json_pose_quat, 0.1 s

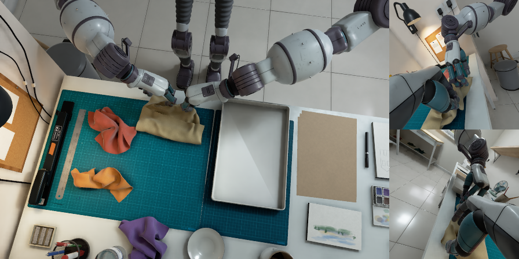R 511 -105 40, 1 2 -100, 18 98 2, 54, tips 21 21 153, 30 95 155, 5 96 155. L 534 18 58, 4 -28 -96, -38 88 -27, 0, tips 20 -49 154, 30 -60 154, 6 -62 155. Base. Camera 924 79 1038, -29 -3 -96, -14 99 1
{"right": {"position": [0.511, -0.105, 0.040], "rotation": [0.004, 0.092, 0.996, 0.012], "gripper": 0.054, "thumb": [0.021, 0.021, 0.153], "index": [0.030, 0.095, 0.155], "middle": [0.005, 0.096, 0.155]}, "left": {"position": [0.534, 0.018, 0.058], "rotation": [0.009, 0.193, -0.971, 0.143], "gripper": 0.000, "thumb": [0.020, -0.049, 0.154], "index": [0.030, -0.060, 0.154], "middle": [0.006, -0.062, 0.155]}, "base": [0.000, 0.000, 0.000]}

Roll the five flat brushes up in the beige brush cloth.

{"right": {"position": [0.511, -0.105, 0.029], "rotation": [0.003, 0.089, 0.996, 0.009], "gripper": 0.053, "thumb": [0.021, 0.022, 0.153], "index": [0.030, 0.094, 0.155], "middle": [0.005, 0.095, 0.155]}, "left": {"position": [0.534, 0.018, 0.059], "thumb": [0.023, -0.065, 0.149], "index": [0.029, -0.053, 0.151], "middle": [0.006, -0.058, 0.152]}}
